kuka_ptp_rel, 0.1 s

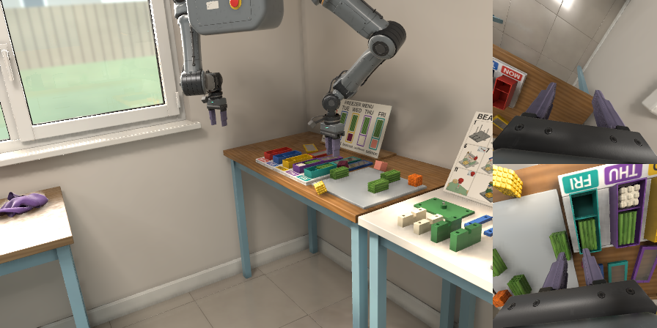R joints 15 51 -73 101 -43 -46 142, 225 -251 908, 0 0 -100, 50 87 0, 30. L joints -19 -9 26 111 -8 -90 -29, 285 360 994, 0 0 -100, 18 98 0, 66. Torso joints 720. Base. Camera -1297 -863 1400, 79 54 -30, 54 -84 -9

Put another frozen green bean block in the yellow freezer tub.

R: PTP_REL {A1 -0.61, A2 0.26, A3 -0.48, A4 -1.34, A5 2.28, A6 1.10, A7 -1.94}
R: GRIP(53.6)
L: PTP_REL {A1 0.11, A2 0.04, A3 0.09, A4 -0.02, A5 -0.01, A6 -0.05, A7 -0.06}
